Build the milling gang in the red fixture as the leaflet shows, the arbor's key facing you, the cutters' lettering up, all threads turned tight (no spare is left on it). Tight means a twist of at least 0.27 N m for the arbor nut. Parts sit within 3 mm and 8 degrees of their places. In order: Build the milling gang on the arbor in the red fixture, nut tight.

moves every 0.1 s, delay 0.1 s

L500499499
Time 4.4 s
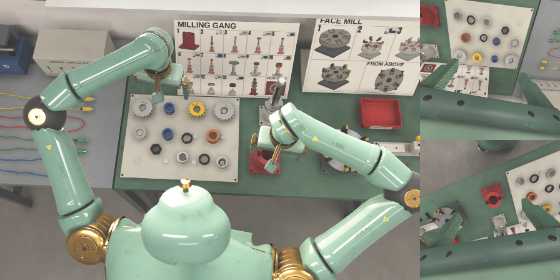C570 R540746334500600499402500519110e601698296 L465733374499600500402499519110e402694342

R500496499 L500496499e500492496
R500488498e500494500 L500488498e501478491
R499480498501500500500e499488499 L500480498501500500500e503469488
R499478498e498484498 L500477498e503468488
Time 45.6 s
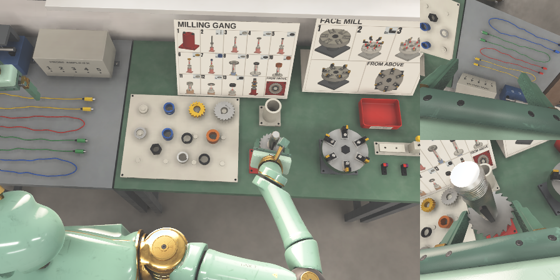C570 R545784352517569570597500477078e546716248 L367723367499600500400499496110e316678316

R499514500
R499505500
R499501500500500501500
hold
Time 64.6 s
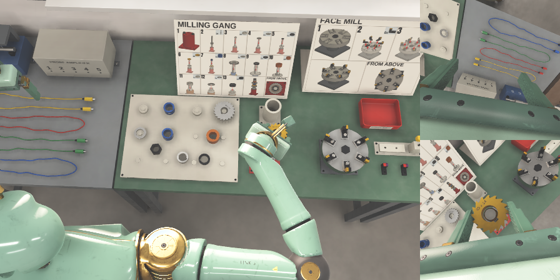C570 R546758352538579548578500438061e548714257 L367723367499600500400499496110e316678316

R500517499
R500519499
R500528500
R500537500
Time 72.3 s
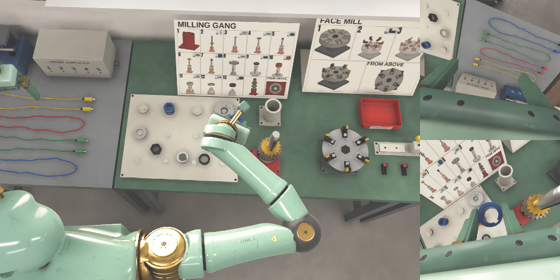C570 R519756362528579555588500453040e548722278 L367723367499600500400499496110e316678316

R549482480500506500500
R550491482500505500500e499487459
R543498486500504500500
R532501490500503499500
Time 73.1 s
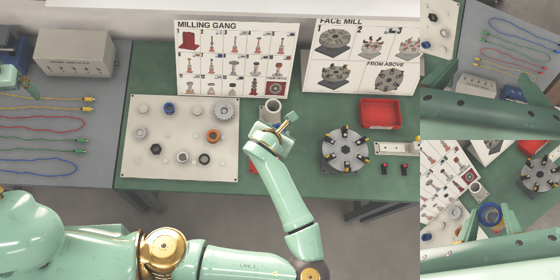C570 R546751352534579551583500445040e547713255 L367723367499600500400499496110e316678316

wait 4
R499499500
hold
hold
hold
R500508499
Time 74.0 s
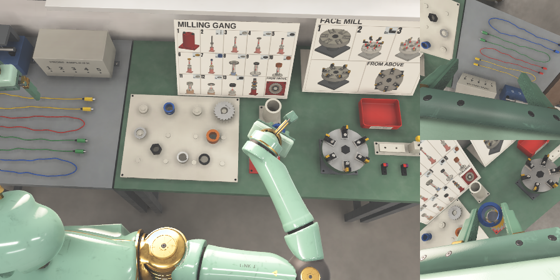C570 R545751352534579551583500445040e547713255 L367723367499600500400499496110e316678316

R500516499
R500518500
R500517500
R499516499
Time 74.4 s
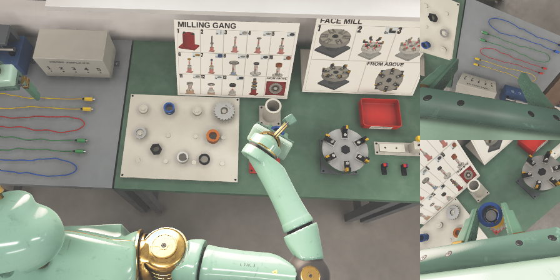C570 R546756352534579551583500445040e547713255 L367723367499600500400499496110e316678316

R499517499
R500524500
R499532500
R500535500
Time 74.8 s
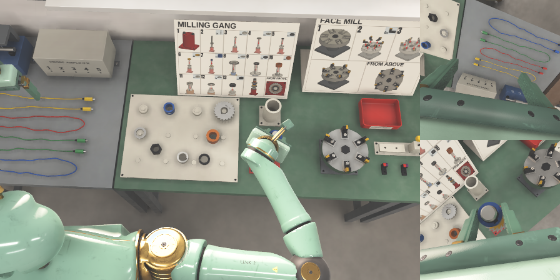C570 R546765352534579551583500445040e548713256 L367723367499600500400499496110e316678316

R499532500e501507507
R499523500500500501500
R499513500
R500506500
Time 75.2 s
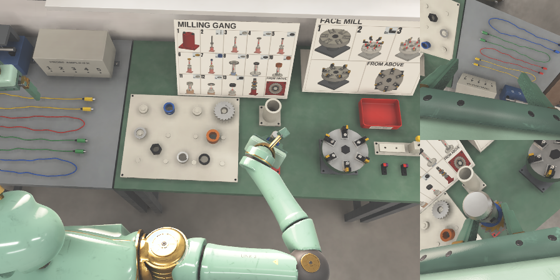C570 R546778352534579551583500445040e548715258 L367723367499600500400499496110e316678316

hold
hold
hold
R499501500499500500515
R499497500
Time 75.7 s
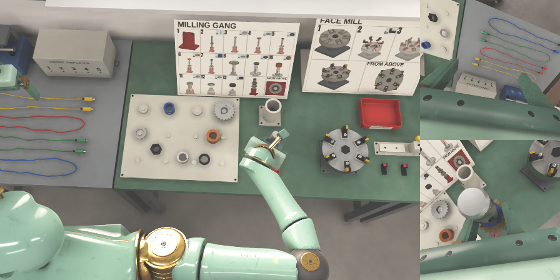C570 R546780352534578552583500445040e548715258 L367723367499600500400499496110e316678316

R500486500
R501473500
R500461499
R500452499500500500540
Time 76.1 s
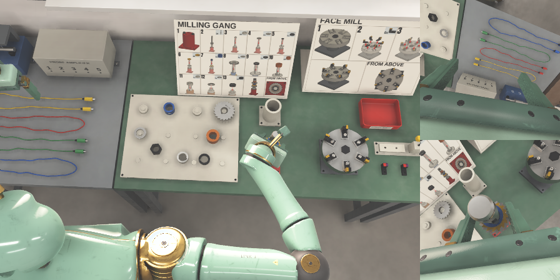C570 R545774353534579551583500445055e548714257 L367723367499600500400499496110e316678316

R499448501500500500540e500499496
R496451505500500500513e501503507
R486468519500503500500e503508531
R476487533500506500500e503518554
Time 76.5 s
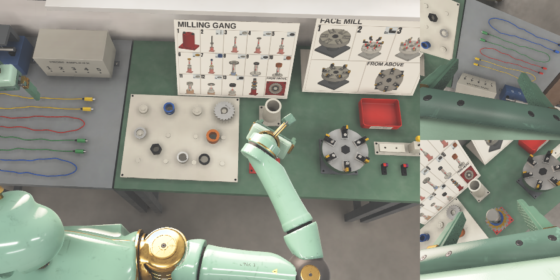C570 R545753353534579551583500445096e548713256 L367723367499600500400499496110e316678316

R470500541500507500500e498524565
R469506541500508500500
R471516537500508500500
R475526533501508500500
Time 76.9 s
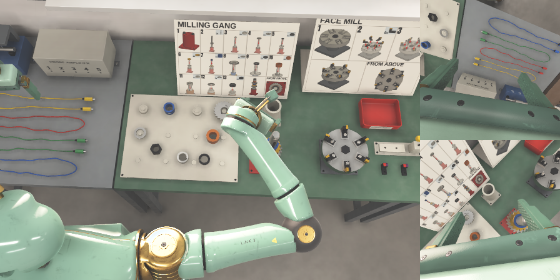C570 R533751369539579547578500437098e547722281 L367723367499600500400499496110e316678316

R479536528501507500500
R482542523500507500500
R484545520500507500500
R484545520501506500500
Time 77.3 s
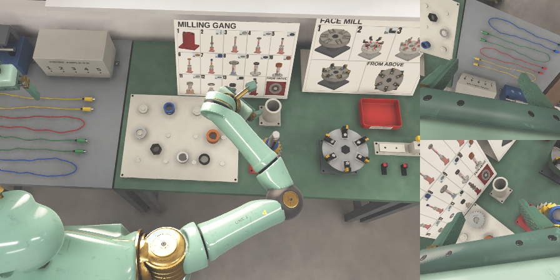C570 R524766382544579542570500428098e540732299 L367723367499600500400499496110e316678316

R484546520501506500500
R484546520500507500500e478520524
R484545521500507500500
R485545520501507500500
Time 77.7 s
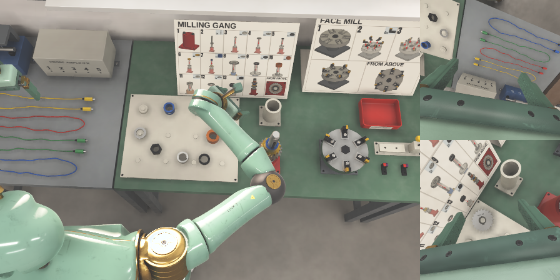C570 R517785391548579538562500422098e532741310 L367723367499600500400499496110e316678316

R486548517501506500500
R488547515501506500500
R492541510500504500500
R496533504500502500500
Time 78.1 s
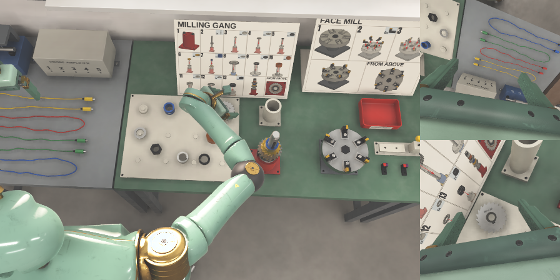C570 R511805399552579533554500416098e519751319 L367723367499600500400499496110e316678316

R500519501
R501506500501500500500
hold
hold
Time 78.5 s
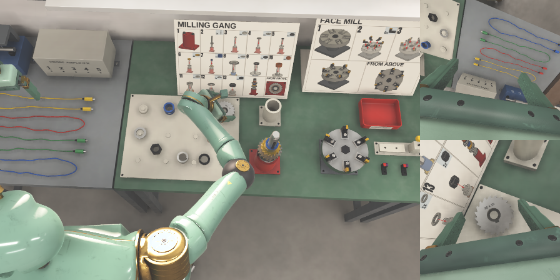C570 R510814400553579532552500414098e515754321 L367723367499600500400499496110e316678316

hold
hold
R501499499
hold
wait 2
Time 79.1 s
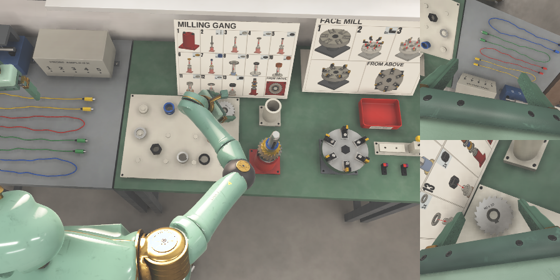C570 R510814400553579532552500415098e515754321 L367723367499600500400499496110e316678316

R501507498
R502515497
R501518498
R500514499
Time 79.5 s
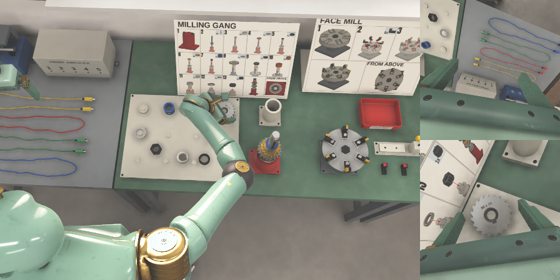C570 R511818399553579532552500415098e515755320 L367723367499600500400499496110e316678316

R499508499
hold
hold
R500499500500500500460
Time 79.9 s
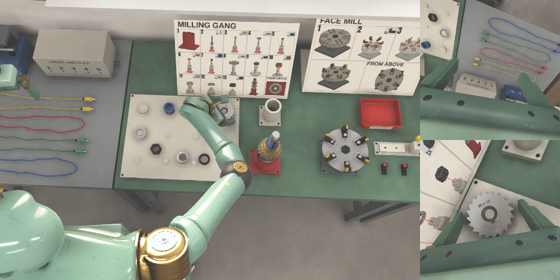C570 R511821399553579532552500415098e514757320 L367723367499600500400499496110e316678316

R500499500500500500460
R500499500500500500460
R500500500500500500490
R500497500500500500490
R500486499500499500490
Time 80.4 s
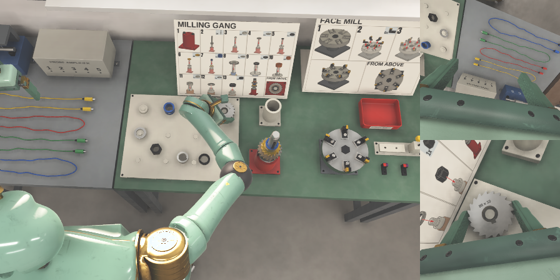C570 R511821399553579532552500415078e513757320 L367723367499600500400499496110e316678316

R501472499501497500500
R503458495501495500500
R507449491500493500500
R511448486500490500500
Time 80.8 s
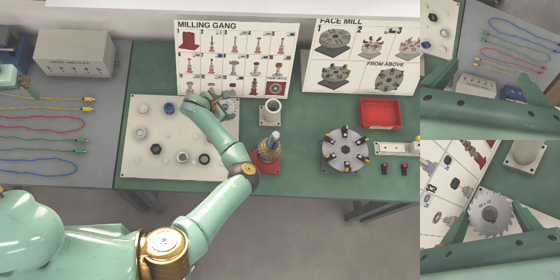C570 R512808398551579535557501418078e519753318 L367723367499600500400499496110e316678316

R514451482500488500500
R516453479500487499500
R517454478500487499500
R517454477500487499500
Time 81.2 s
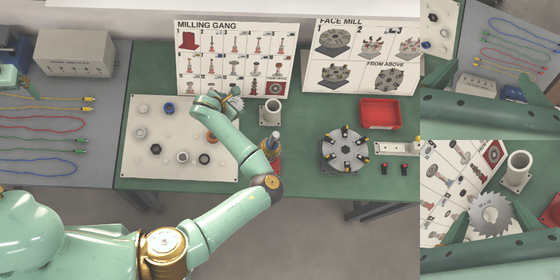C570 R517788390543579544570500429078e532743308 L367723367499600500400499496110e316678316

R517453477500488500500
R517453477500488500500
R517454476500487500500
R517454476500487499500
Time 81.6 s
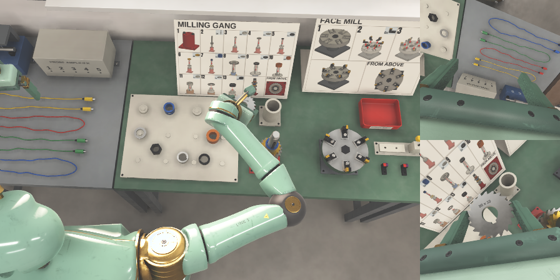C570 R524769381535579551582500443078e543731294 L367723367499600500400499496110e316678316

R518456475500488499500
R521464470500488500500
R526474464500489500500
R529486460500491500500e501476440
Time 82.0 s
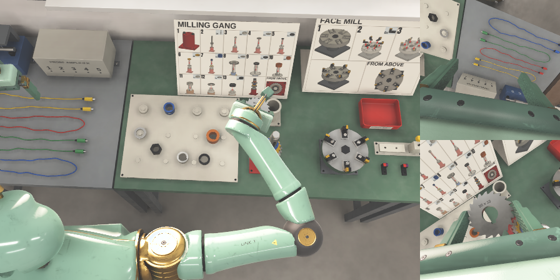C570 R533753369525579556591500459078e548720276 L367723367499600500400499496110e316678316

R529496460500493500500e496482443
R524500468500496500500
R517501477500498499500
R509501487500499499500
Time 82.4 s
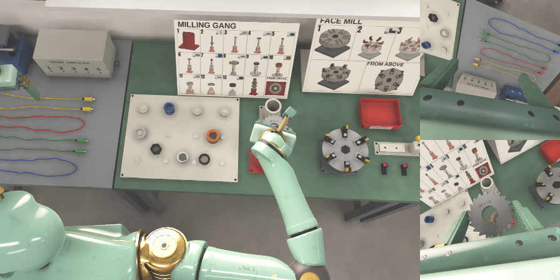C570 R544752354520579558594500467078e547711253 L367723367499600500400499496110e316678316

hold
hold
hold
R499508500
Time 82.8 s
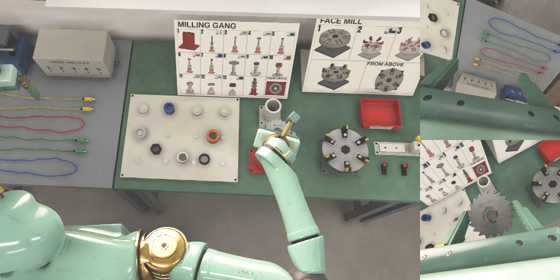C570 R545752352520579558595500468078e546710249 L367723367499600500400499496110e316678316

R499518500500499500500
R499521500
R500519499
R500518499
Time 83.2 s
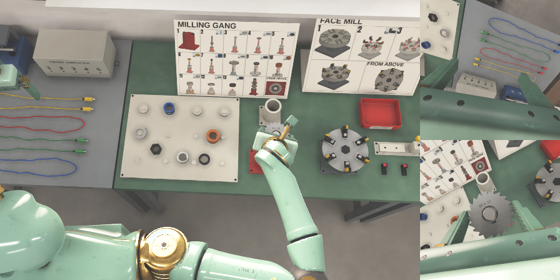C570 R545760352519579558595500468078e546710249 L367723367499600500400499496110e316678316

R499519499
R500526500
R500531500
R500525499
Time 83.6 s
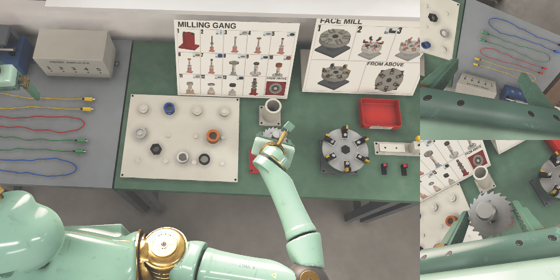C570 R545770352519579558595500468078e546711250 L367723367499600500400499496110e316678316

R500516499e501506503
R499507499
hold
hold
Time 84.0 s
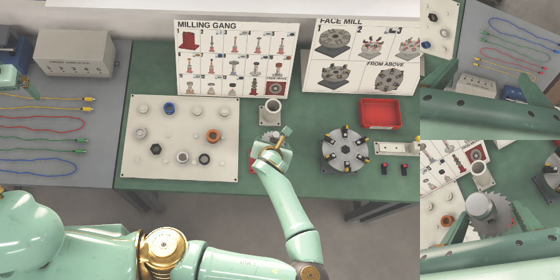C570 R545776352520579558595500468078e547713252 L367723367499600500400499496110e316678316

hold
R500500500500500500516
R500496500
R500484500
R500470499
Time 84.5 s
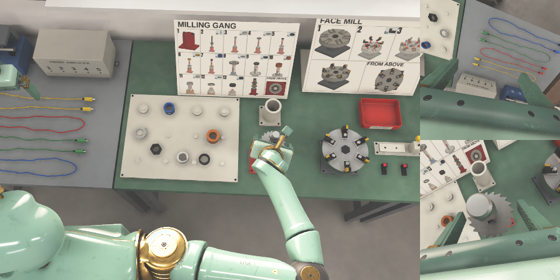C570 R545775352520579558595500468094e547713252 L367723367499600500400499496110e316678316

R500457499
R499450499500501500465
R491455502500504500500e501500503
R481466505500508500500
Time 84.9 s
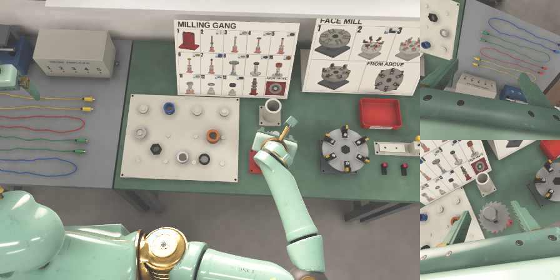C570 R545757352520579558594500467060e546710249 L367723367499600500400499496110e316678316

R469481510500513500500
R461495512499517501500
R461504511499519501500
R464510509500520500500
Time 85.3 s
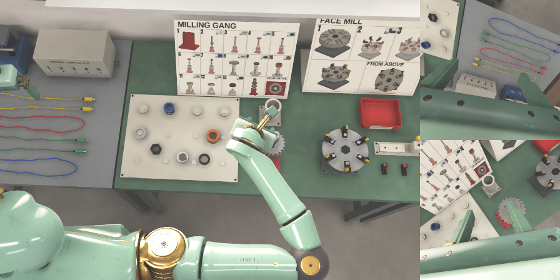C570 R531750356531579552586500449059e548713261 L367723367499600500400499496110e316678316

R466520507501520500500
R468531505500519500500
R471539501500519500500
R474544498500519500500
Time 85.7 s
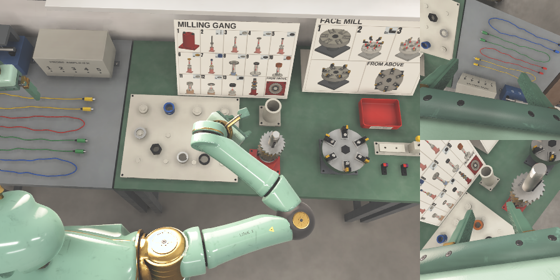C570 R517760359545579542568500426059e546726286 L367723367499600500400499496110e316678316

R476546494500520500500
R476546492499520500500e481517534
R475545492499519501500e479508534
R475544492500519501500e477501535
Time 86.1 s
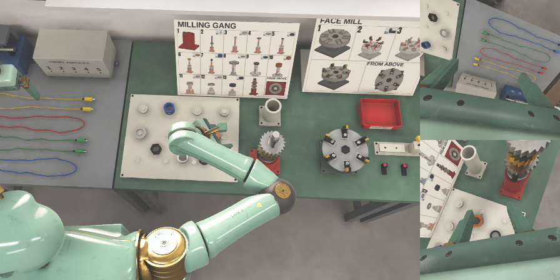C570 R506780357555579527544500410059e538737302 L367723367499600500400499496110e316678316

R476543492500519500500e476500534
R478542493500519500500e474506531
R480541494500518501500
R484539495500515501500
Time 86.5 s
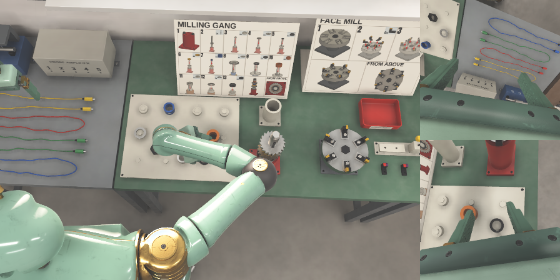C570 R497799354561578511518500402059e528738316 L367723367499600500400499496110e316678316

R489537496500511501500
R494532498500507501500
R497519498500504501500
R498506499
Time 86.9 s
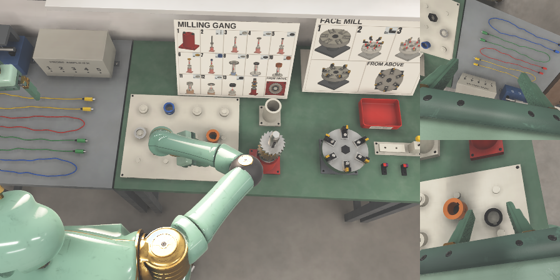C570 R493814353562578501502500400059e520746321 L367723367499600500400499496110e316678316

hold
hold
hold
hold
R501508500
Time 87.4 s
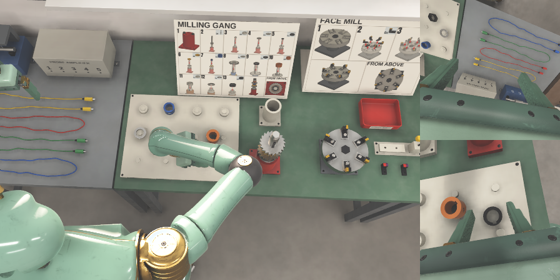C570 R492814353562579501502500400059e519747321 L367723367499600500400499496110e316678316

R501516500
R501519499
R500516500
R500509500
